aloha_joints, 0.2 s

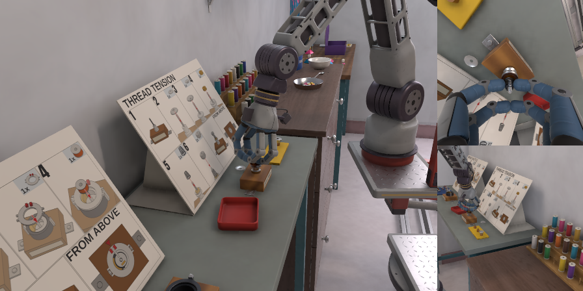R joints -37 16 113 0 31 -91, 762 337 64, 28 21 -94, -61 79 0, 11, tips 19 -14 130, 18 13 130, -18 7 127, -18 -7 127. Torso joints 276. Base. Camera 729 1150 484, 12 -90 -41, -99 -10 -7
[-0.647, 0.274, 1.975, 0.003, 0.537, -1.581, 0.09, 0.019, -0.014, 0.130, 0.018, 0.013, 0.130, -0.018, 0.007, 0.127, -0.018, -0.007, 0.127, 0.276, 0.000, 0.000, 0.000]

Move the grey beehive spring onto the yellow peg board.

[-0.647, 0.263, 1.965, 0.003, 0.558, -1.581, 0.00, 0.019, -0.009, 0.127, 0.018, 0.005, 0.127, -0.018, 0.004, 0.126, -0.018, -0.004, 0.126, 0.276, 0.000, 0.000, 0.000]
